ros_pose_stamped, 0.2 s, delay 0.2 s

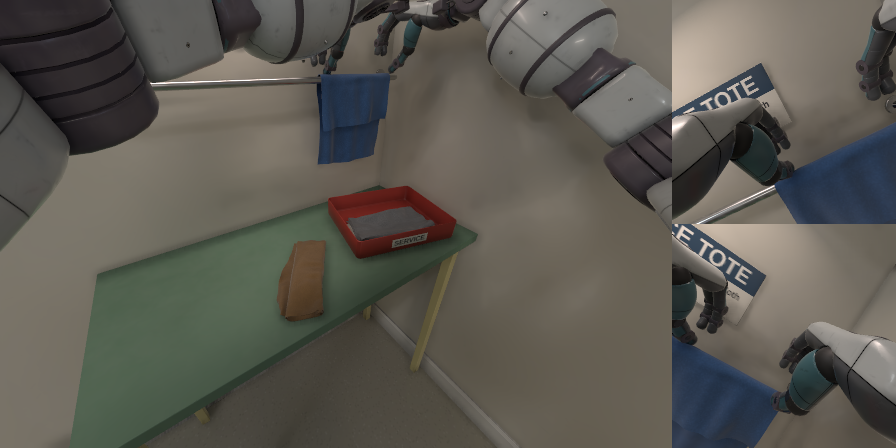R 1024 -408 451, 58 21 -79, 75 24 61, 46, tips 22 24 154, 30 91 155, 6 91 155. L 1009 -220 436, 58 5 -81, -78 -25 -57, 22, tips 21 -36 153, 30 -79 155, 6 -79 155. Base. Head -17 33. Camera 265 -26 438, 80 -25 -54, -29 -96 0
right_pose: {position: {x: 1.0239, y: -0.4075, z: 0.4509}, orientation: {x: 0.556, y: 0.765, z: 0.270, w: 0.181}}
right_gripper: {position: 0.0464}
right_thumb: {thumb_x: 0.0215, thumb_y: 0.0241, thumb_z: 0.1535}
right_index: {index_x: 0.0300, index_y: 0.0909, index_z: 0.1548}
right_middle: {middle_x: 0.0058, middle_y: 0.0910, middle_z: 0.1548}
left_pose: {position: {x: 1.0089, y: -0.2197, z: 0.4365}, orientation: {x: -0.756, y: 0.578, z: -0.227, w: 0.206}}
left_gripper: {position: 0.0220}
left_thumb: {thumb_x: 0.0209, thumb_y: -0.0364, thumb_z: 0.1532}
left_index: {index_x: 0.0301, index_y: -0.0788, index_z: 0.1546}
left_middle: {middle_x: 0.0062, middle_y: -0.0789, middle_z: 0.1547}
base: {forward: 0.0000, left: 0.0000, turn_left: 0.000}
head: {pan: -0.297, tilt: 0.576}

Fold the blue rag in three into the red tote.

right_pose: {position: {x: 1.0200, y: -0.4096, z: 0.4325}, orientation: {x: 0.552, y: 0.762, z: 0.283, w: 0.185}}
right_gripper: {position: 0.0459}
right_thumb: {thumb_x: 0.0214, thumb_y: 0.0247, thumb_z: 0.1534}
right_index: {index_x: 0.0300, index_y: 0.0905, index_z: 0.1547}
right_middle: {middle_x: 0.0058, middle_y: 0.0908, middle_z: 0.1548}
left_pose: {position: {x: 1.0092, y: -0.2205, z: 0.4325}, orientation: {x: -0.757, y: 0.578, z: -0.226, w: 0.206}}
left_gripper: {position: 0.0304}
left_thumb: {thumb_x: 0.0199, thumb_y: -0.0281, thumb_z: 0.1544}
left_index: {index_x: 0.0300, index_y: -0.0782, index_z: 0.1546}
left_middle: {middle_x: 0.0062, middle_y: -0.0785, middle_z: 0.1546}
base: {forward: -0.0001, left: 0.0000, turn_left: 0.000}
